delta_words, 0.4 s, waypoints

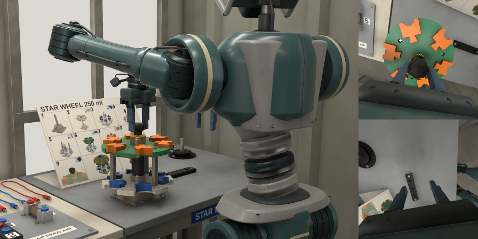R 100 344 1748, 0 100 1, 72 0 -70, 59. L -122 295 1474, 1 100 0, 65 0 76, 47. Base. Camera 527, 0 18 98, 100 -1 0

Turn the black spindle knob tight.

R left 1 away 1 tipaway 0 L left 5 away 3 cw 46 close 6 B500500500
